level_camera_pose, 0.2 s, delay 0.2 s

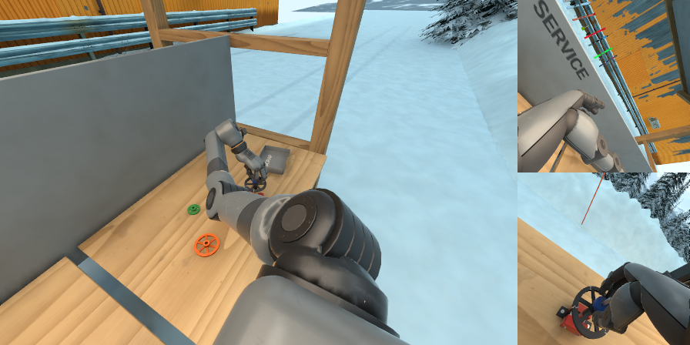R -13 558 621, 1 100 -1, 85 -1 -53, 30, tips 17 23 124, 26 70 124, 6 70 124, -13 40 67. L -577 78 -137, 18 -10 98, 93 -30 -20, 96, tips 17 13 122, 29 -106 123, 6 -107 125, -18 -107 121. Base. Head -62 41. Camera 706, 0 65 76, 100 0 0
R497639405501600499585499447030t500500500i500500500m500500500r500500500 L356520216518490598593470480096t500500500i500500500m500500500r500500500 B500500500 E500500

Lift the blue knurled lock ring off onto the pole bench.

R497640405501600499586499449007t500509500i499494500m500493500 L356519216
